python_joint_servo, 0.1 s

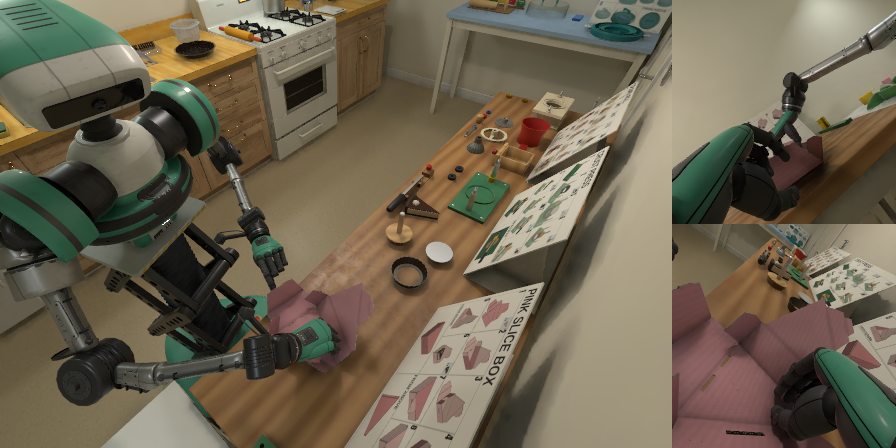R joints 35 28 -28 89 66 -69 -35, 535 -105 898, 3 15 -99, 52 84 15, 10, tips 15 35 124, 21 59 125, 4 60 125, -12 60 122, -28 62 109. L joints -13 34 -33 128 -8 -7 24, 368 -11 923, 57 -52 -64, -48 42 -77, 16, tips 15 -29 124, 21 -76 125, 6 -44 74, -10 -40 66, -22 -39 59. Torso joints 303. Base. Camera 712 -393 1658, -27 64 -72, 93 36 -2
right.servo_j([0.609, 0.496, -0.482, 1.556, 1.157, -1.196, -0.605])
right.gripper.move(0.010)
right.move_thumb(0.015, 0.035, 0.124)
right.move_index(0.021, 0.059, 0.125)
right.move_middle(0.004, 0.060, 0.125)
right.move_ring(-0.012, 0.060, 0.122)
right.move_little(-0.028, 0.062, 0.109)
left.servo_j([-0.231, 0.589, -0.584, 2.226, -0.133, -0.117, 0.424])
left.gripper.move(0.016)
left.move_thumb(0.015, -0.029, 0.124)
left.move_index(0.021, -0.076, 0.125)
left.move_middle(0.006, -0.044, 0.074)
left.move_ring(-0.010, -0.040, 0.066)
left.move_little(-0.022, -0.039, 0.059)
torso.move(0.303)
base.move(0.000, 0.000, 0.000)

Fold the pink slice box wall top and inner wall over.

right.servo_j([0.602, 0.498, -0.482, 1.545, 1.158, -1.191, -0.618])
right.gripper.move(0.024)
right.move_thumb(0.011, 0.021, 0.126)
left.servo_j([-0.121, 0.575, -0.626, 2.177, -0.102, -0.152, 0.436])
left.move_little(-0.021, -0.039, 0.059)
base.move(0.000, 0.000, 0.001)
